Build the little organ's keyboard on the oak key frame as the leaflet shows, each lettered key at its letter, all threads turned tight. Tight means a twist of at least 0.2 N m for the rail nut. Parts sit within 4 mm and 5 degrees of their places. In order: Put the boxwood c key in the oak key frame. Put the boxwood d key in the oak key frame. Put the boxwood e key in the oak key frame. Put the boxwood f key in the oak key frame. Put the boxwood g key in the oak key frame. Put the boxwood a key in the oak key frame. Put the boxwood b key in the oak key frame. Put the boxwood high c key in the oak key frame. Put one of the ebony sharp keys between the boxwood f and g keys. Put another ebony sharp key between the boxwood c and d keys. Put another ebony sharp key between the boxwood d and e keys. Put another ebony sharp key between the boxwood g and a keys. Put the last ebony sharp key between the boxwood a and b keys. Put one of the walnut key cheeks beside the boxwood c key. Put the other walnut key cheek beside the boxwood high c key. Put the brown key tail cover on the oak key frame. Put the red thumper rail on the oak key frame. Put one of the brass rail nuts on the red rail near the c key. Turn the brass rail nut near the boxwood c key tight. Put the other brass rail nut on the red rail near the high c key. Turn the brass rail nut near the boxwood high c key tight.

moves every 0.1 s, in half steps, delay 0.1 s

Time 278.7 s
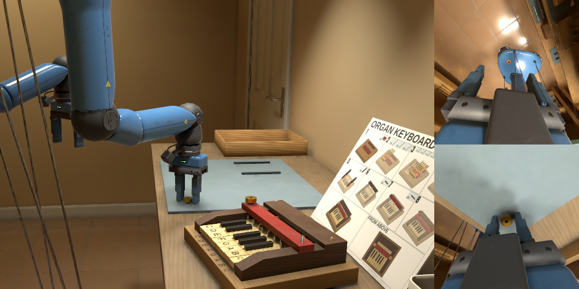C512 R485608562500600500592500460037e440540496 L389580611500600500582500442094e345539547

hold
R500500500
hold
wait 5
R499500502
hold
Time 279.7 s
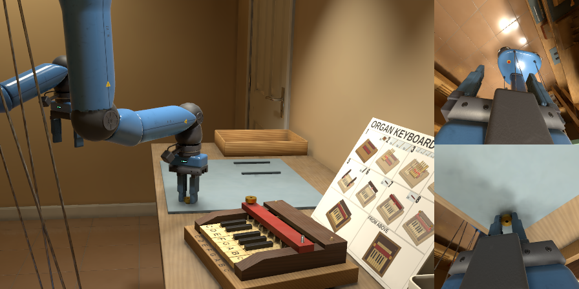C512 R485607562500600500592500460024e440540496 L389580611500600500582500442094e345539547

hold
hold
R500480500
R500456500
R505426493500496500500
R510404482498490499500
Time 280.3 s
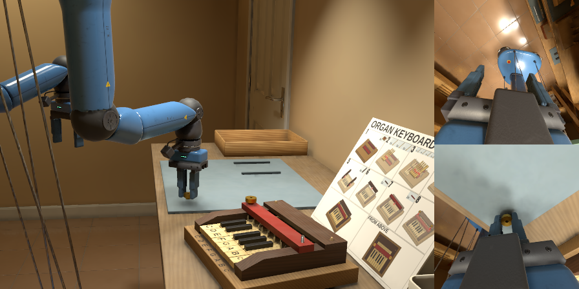C512 R485601562500600500592500460024e440540496 L389580611500600500582500442094e345539547

R523404455498482499500
R539418425499474502500
R553444405499466502500
R561470394498462499500
R564488386497460498500
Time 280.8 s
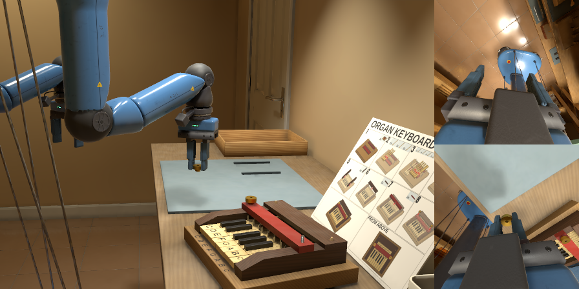C512 R494580547500600501598500480024e438540493 L389580611500600500582500442094e345539547

R565496384497456498500
R562500385498454499500
R564500386497454501500
R565500384496454499500
R565500384497454498500
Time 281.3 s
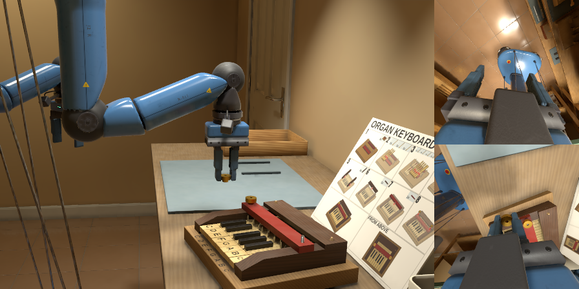C512 R512578516500600501598500521024e437540494 L389580611500600500582500442094e345539547

R565500384498454499500
R565500384498454499500
R565500384498456499500
R564500386497460501500
R563500388497464501500
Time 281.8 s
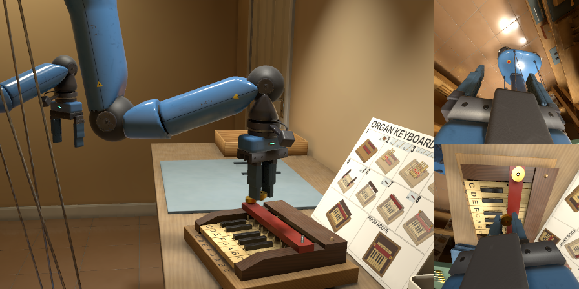C512 R530578485500600501580499560024e452539494 L389580611500600500582500442094e345539547

R559502393498468499500
R548506412498476499500
R535508434498482499500
R521514463
R507518486
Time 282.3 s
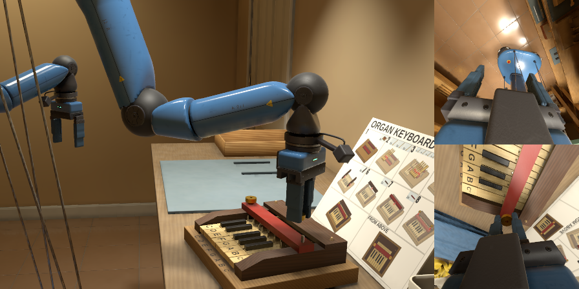C512 R545580458500600500561500579024e470534484 L390580611500600500582500442094e345539547

R501514498498498499500
R500510500
hold
hold
hold
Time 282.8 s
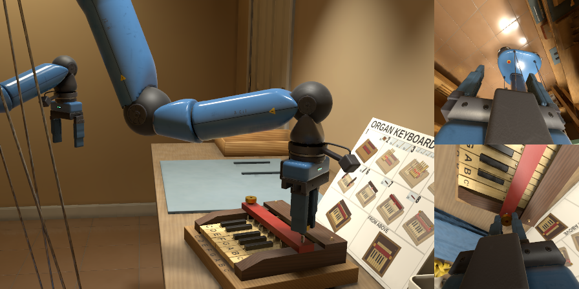C512 R545583458500600500560500580024e470534484 L389580611500600500582500442094e345539547

hold
hold
R500502500
R501506498
R501506498
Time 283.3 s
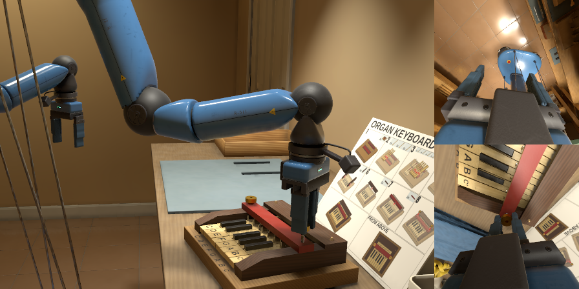C512 R545584458500600500560500580024e470534484 L389580611500600500582500442094e345539547

R501504498
R498504499
R498506499
R500508500
R500508500
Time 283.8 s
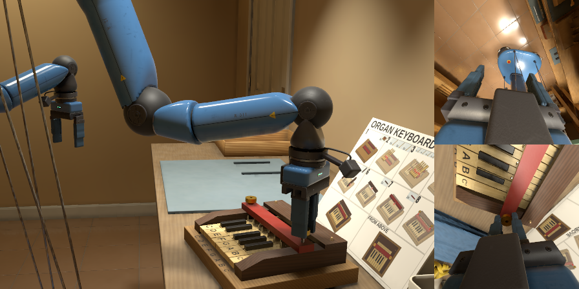C512 R545586457500600500560500580024e470534484 L389580611500600500582500442094e345539547

R500508500
R500508500
R500506500
hold
hold
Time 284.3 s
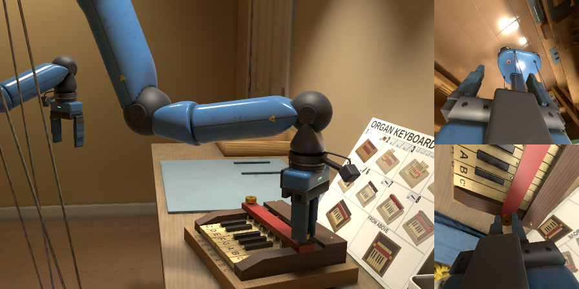C512 R545587457500600500560500580023e470534484 L389580611500600500582500442094e345539547

hold
R500502500500550500500
R500502500500600500500
R500504500500614500500
R500504500500614500500
R500504500500616500500
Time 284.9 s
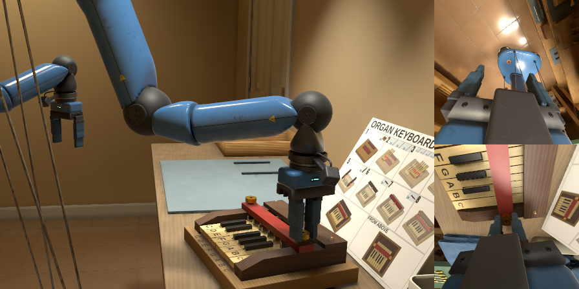C512 R545587457500600500594500533023e470534484 L389580611500600500582500442094e345539547

R500504500501616498500
R502504501501616498500
R502504501500616500500
R502504501501616498500
R502504501501616498500
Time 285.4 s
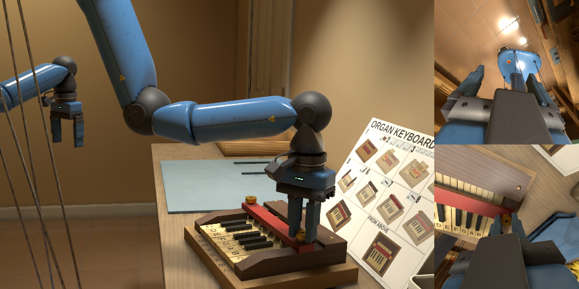C512 R545587457500600500572500431023e470534484 L389580611500600500582500442094e345539547

R503504499500616500500
R503504499500616500500
R503504499501616498500
R503504499501616498500
R503504499500616500500
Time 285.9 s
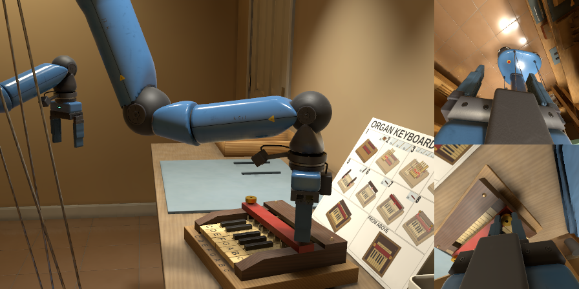C512 R545588457500600500470500405023e470534484 L389580611500600500582500442094e345539547

R503504499500616500500
R501504498501616498500
R501504498501616498500
R501504498500618500500
R501504498500616500500
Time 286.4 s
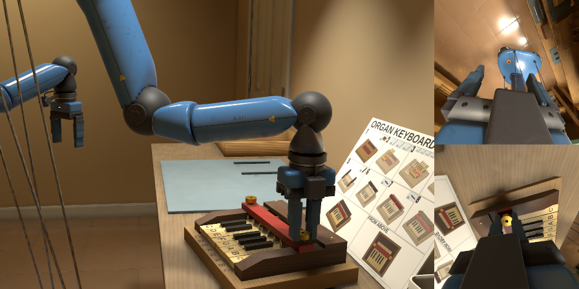C512 R545588458500600500401500484023e470534484 L389580611500600500582500442094e345539547

R501504498500616500500
R501504498500616500500
R499504497500616500500
R499504497500618500500
R499504497500618500500
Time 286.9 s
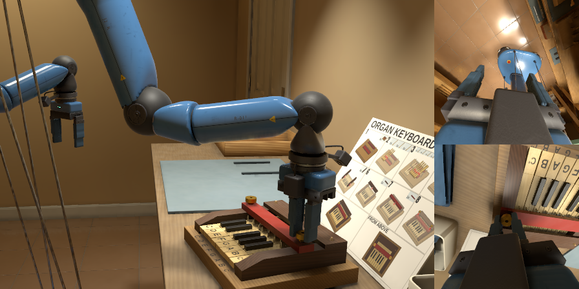C512 R545588458500600500451500587023e470534484 L389580611500600500582500442094e345539547

R498504499500608500500
R498504499500566500500
R498504499500524500500
hold
hold
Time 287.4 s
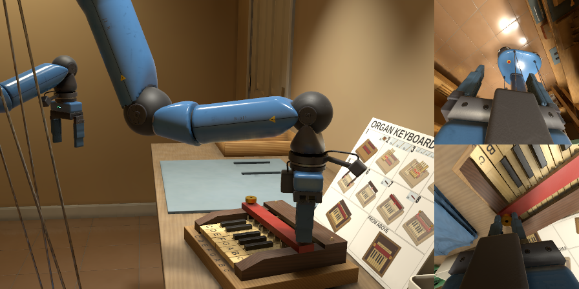C512 R545588457500600500512500599023e470534484 L389580611500600500582500442094e345539547

R500500500
hold
hold
hold
R500500500500500500511
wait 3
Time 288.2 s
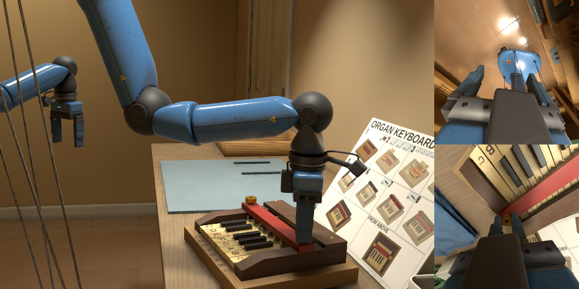C512 R545588457500600500512500599029e470534484 L389580611500600500582500442094e345539547

R500500500500496500500
R500500500500462500500
R500500500498418499500
R500500500498396499500
R497500501500392500500
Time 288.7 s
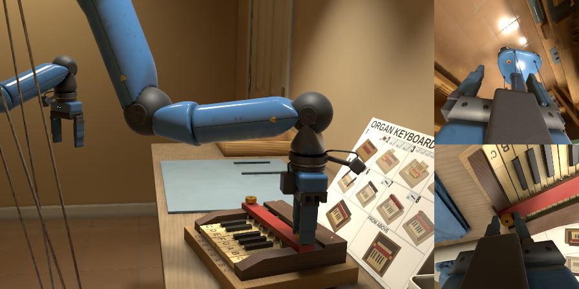C512 R545588457500600500481500598034e470534484 L389580611500600500582500442094e345539547

R497500501500390500500
R500500500500390500500
R500500500500392500500
R500500500499392502500
R500500500499390502500
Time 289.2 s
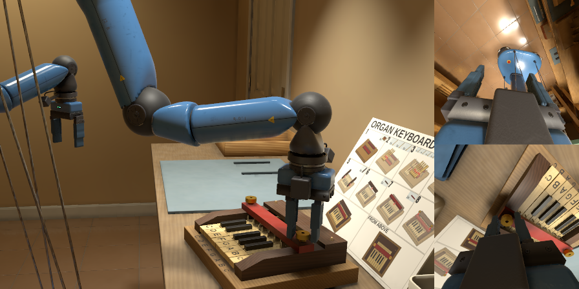C512 R545588458501600500405501532034e470534484 L389580611500600500582500442094e345539547

R500498500500390500500
R500498500500390500500
R500500500500390500500
R500500500500390500500
R500500500500392500500
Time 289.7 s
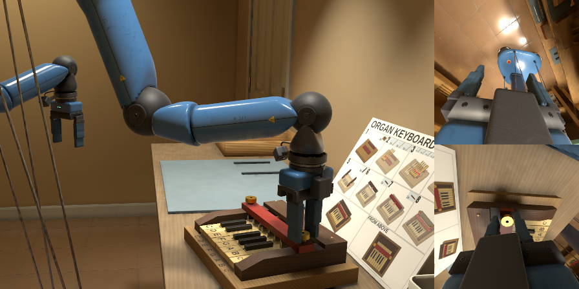C512 R545588458501600500426500433034e470534484 L389580611500600500582500442094e345539547

R500500500499392502500
R498500499499390502500
R500498500500390500500
R500498500500390500500
R500500500500390500500
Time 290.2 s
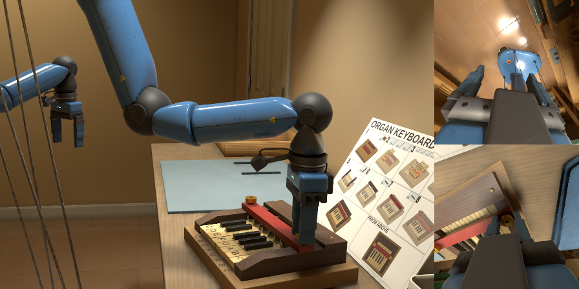C512 R545588458500600500522500402034e470534484 L389580611500600500582500442094e345539547

R500500500500392500500
R500500500500392500500
R500500500498390499500
R500500500498390499500
R500498500500390500500
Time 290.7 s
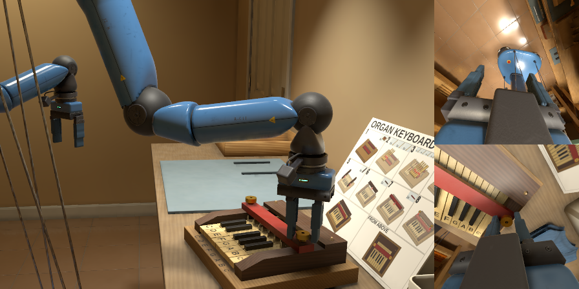C512 R545588458500600500596500471034e470534484 L389580611500600500582500442094e345539547

R500498500500392500500
R498500499500394500466
R498500499500428500500
R500500500500474500500
R500500500500496500500
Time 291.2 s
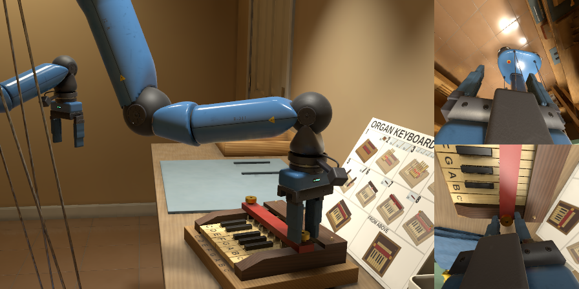C512 R545588457500600500580500560034e470534484 L389580611500600500582500442094e345539547

hold
hold
R500500500500504500500
R500500500500538500500
R500500500500582500500
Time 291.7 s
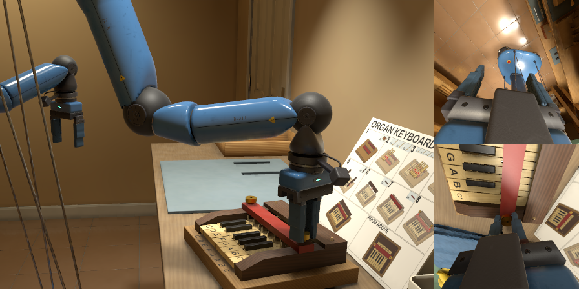C512 R545588457500600500579500561023e470534484 L389580611500600500582500442094e345539547

R500500500500604500500
R500500500500608500500
R502500501500608500500
R502500501500608500500
R502500501500608500500
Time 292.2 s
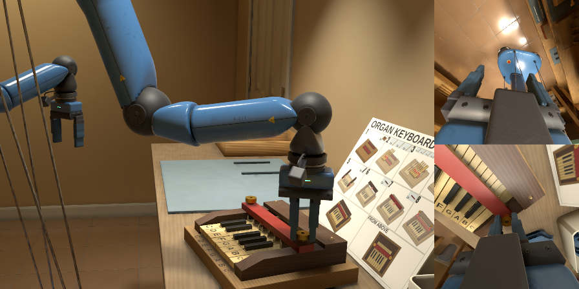C512 R545588457500600500593500462023e470534484 L389580611500600500582500442094e345539547

R502500501500610500500
R502500501501610498500
R502500501501608498500
R502500501500608500500
R502500501501610498500
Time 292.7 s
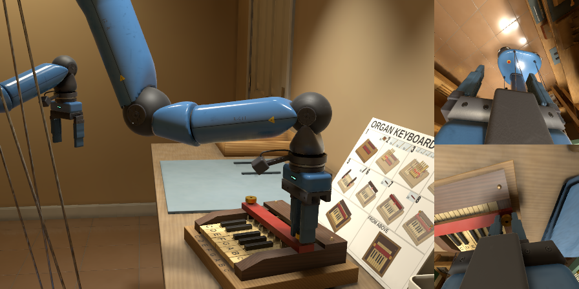C512 R545588457500600500524500403023e470534484 L389580611500600500582500442094e345539547

R502500501501610498500
R502500501500608500500
R502500501501608498500
R500500500501610498500
R500500500500610500500
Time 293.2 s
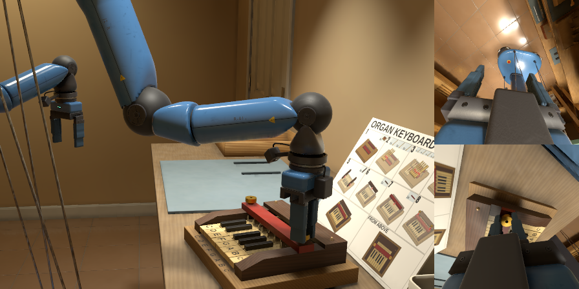C512 R545588457500600500427500431023e470534484 L389580611500600500582500442094e345539547

R500500500501608498500
R500500500501608498500
R500500500500610500500
R500500500500610500500
R500500500501608498500
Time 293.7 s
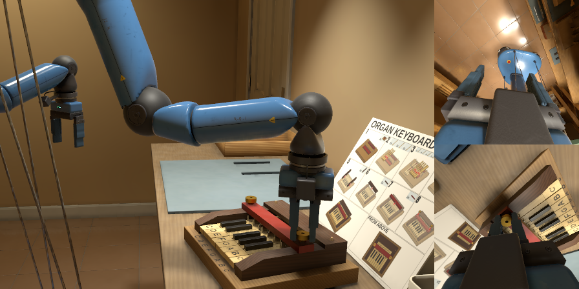C512 R545588457500600500404500529023e470534484 L389580611500600500582500442094e345539547

R500500500500608500500
R500500500500610500500
R500500500498610499500
R500500500500606500500
R500500500500570500500
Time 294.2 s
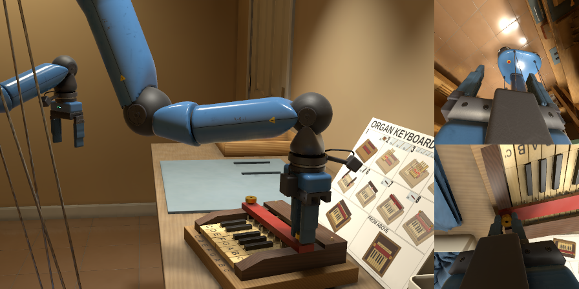C512 R545588457500600500488500599023e470534484 L389580611500600500582500442094e345539547

R500500500500528500500
hold
hold
R500500500500500500511
hold
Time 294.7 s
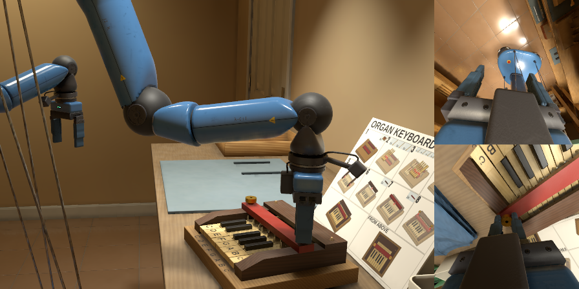C512 R545588457500600500511500599023e470534484 L389580611500600500582500442094e345539547

hold
hold
R500500500500496500500
R500500500500460500500
R500498500500418500500
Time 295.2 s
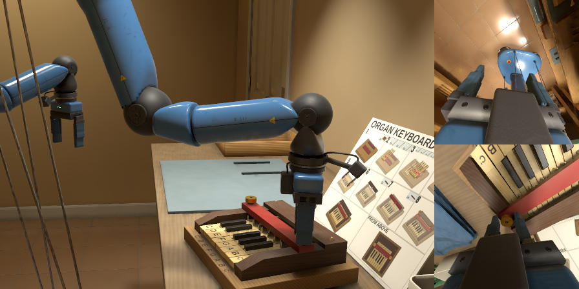C512 R545588457500600500505500600034e470534484 L389580611500600500582500442094e345539547

R500498500500396500500
R500500500500392500500
R500500500500390500500
R500500500500390500500
R500500500500392500500
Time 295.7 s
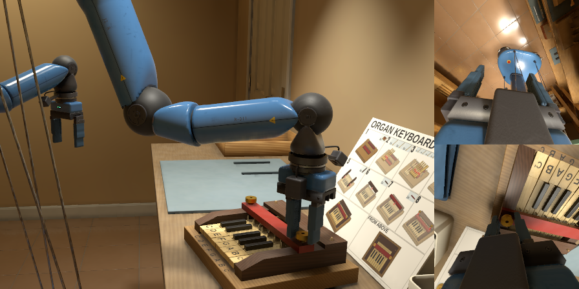C512 R545588457500600500413500549034e470534484 L389580611500600500582500442094e345539547

R500500500500390500500
R500498500500390500500
R500498500500390500500
R498500499500390500500
R498500499500392500500
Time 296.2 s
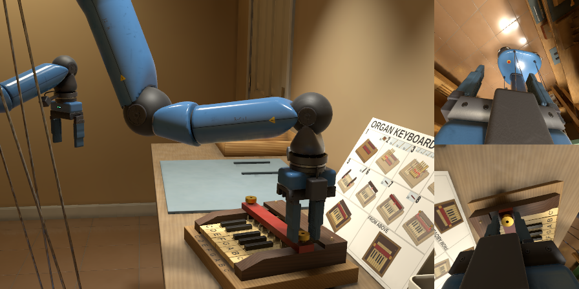C512 R545588457500600500410500457034e470534484 L389580611500600500582500442094e345539547

R500500500500392500500
R500500500500390500500
R500500500500390500500
R500498500500392500500
R500498500499392502500
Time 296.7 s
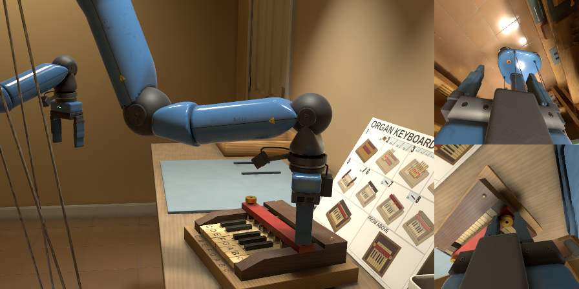C512 R545588457500600500492501400034e470534484 L389580611500600500582500442094e345539547

R500500500498390499500
R500500500500390500500
R500500500500392500500
R500500500500390500500
R500500500498390499500
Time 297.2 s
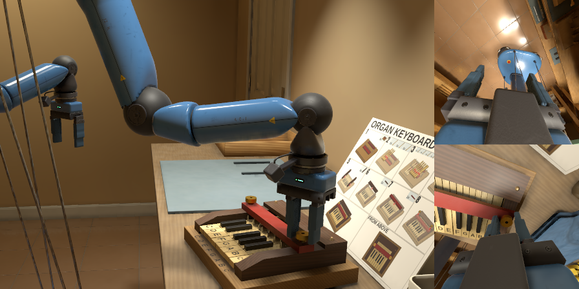C512 R545588457500600500583500444034e470534484 L389580611500600500582500442094e345539547

R500498500498392499500
R499498502500390500500
R500500500499390502500
R498500499500394500466
R500500500500428500500
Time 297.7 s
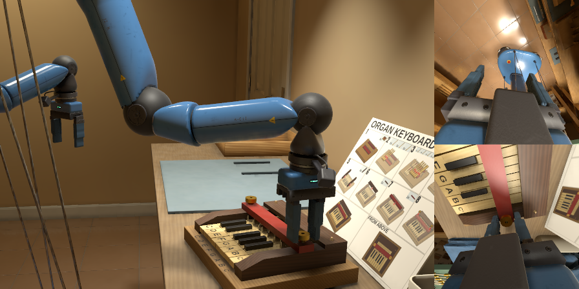C512 R545588458500600500589500545034e470534484 L389580611500600500582500442094e345539547

hold
R500498500500496500500
hold
hold
R500498500500502500500
R500498500500538500500
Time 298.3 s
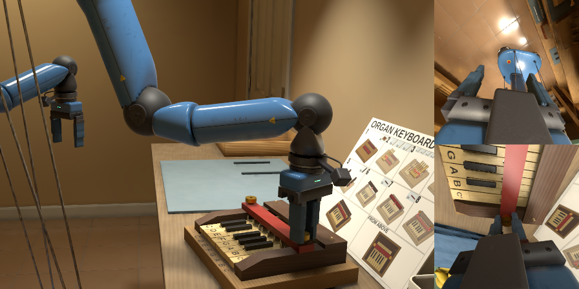C512 R545588457500600500578500563023e470534484 L389580611500600500582500442094e345539547

R500498500501584498500
R500498500500604500500
R500500500500608500500
R500500500500610500500
R502500501500610500500
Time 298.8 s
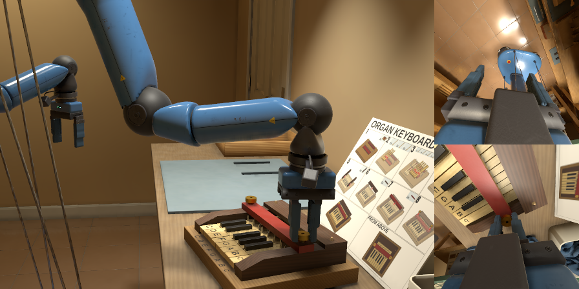C512 R545588457500600500599500484023e470534484 L389580611500600500582500442094e345539547

R502500501500610500500
R502500501500608500500
R502500501500608500500
R502500501500610500500
R502500501500610500500
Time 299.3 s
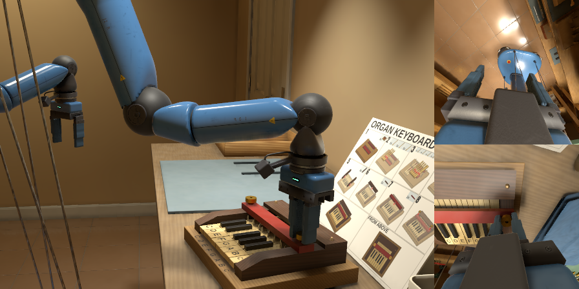C512 R545588457500600500545500411023e470534484 L389580611500600500582500442094e345539547

R500500500498610499500
R500500500498610499500
R502500501500610500500
R502500501500608500500
R500500500500608500500
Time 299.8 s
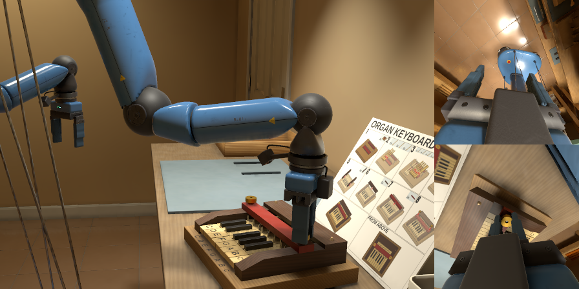C512 R545588457500600500444500417023e470534484 L389580611500600500582500442094e345539547

R500500500500610500500
R500500500500610500500
R500500500500610500500
R500500500500610500500
R500500500500610500500
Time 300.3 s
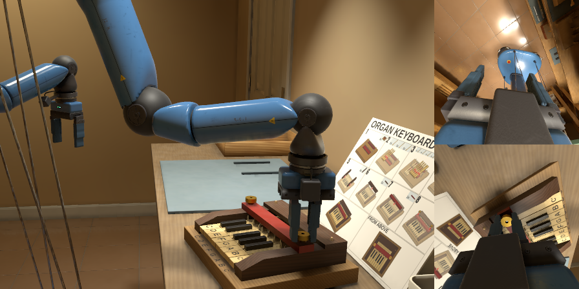C512 R545588457500600500400500508023e470534484 L389580611500600500582500442094e345539547

R500500500500608500500
R500500500500610500500
R500500500500610500500
R500500500500608500500
R500500500500606500500
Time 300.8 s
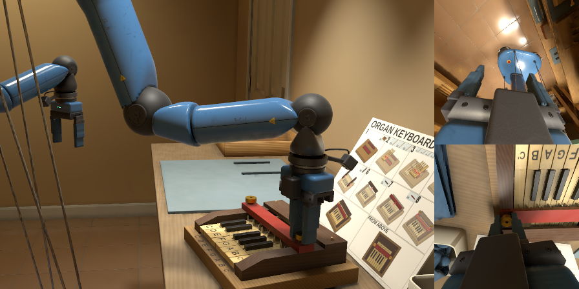C512 R545588457500600500458500591023e470534484 L389580611500600500582500442094e345539547

R500500500500572500500
R500500500500528500500
hold
hold
R500500500500500500511
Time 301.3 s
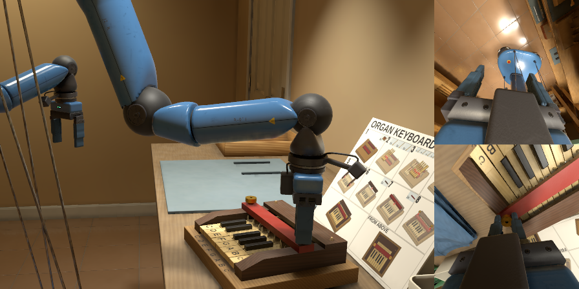C512 R545589457500600500510500599023e470534484 L389580611500600500582500442094e345539547

hold
hold
hold
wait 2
R500498500498482499500
R500498500498438499500
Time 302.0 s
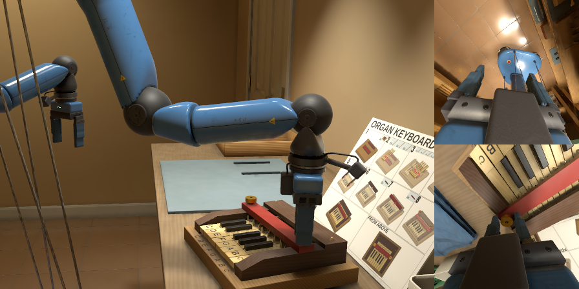C512 R545589457500600500510500599034e470534484 L389580611500600500582500442094e345539547

R500500500500404500500
R500500500500392500500
R500500500500390500500
R500500500500390500500
R500500500499390502500
